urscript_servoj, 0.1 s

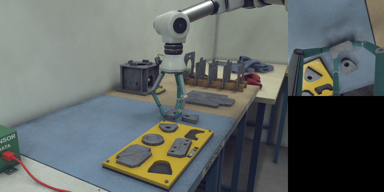R joints 111 59 -123 112 -87 71 19, 440 -242 880, 0 0 -100, -85 -52 0, 57, tips 0 -26 199, 50 29 200, -18 10 200. Torso joints 346. Base. Camera 153 537 1185, 43 -86 -28, -89 -45 0
servoj([1.9346, 1.0289, -2.1419, 1.9580, -1.5267, 1.2426, 0.3251])
rq_move(172)
set_thumb([0.000, -0.026, 0.199])
set_index([0.050, 0.029, 0.200])
set_middle([-0.018, 0.010, 0.200])
set_torso([0.346])
set_base([0.000, 0.000, 0.0000])

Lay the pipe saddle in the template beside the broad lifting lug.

servoj([1.9851, 1.0353, -2.1441, 1.9735, -1.4950, 1.2709, 0.3238])
rq_move(193)
set_thumb([0.000, -0.014, 0.196])
set_index([0.036, 0.020, 0.199])
set_middle([-0.004, 0.000, 0.196])
set_torso([0.344])
set_base([0.000, 0.000, 0.0001])
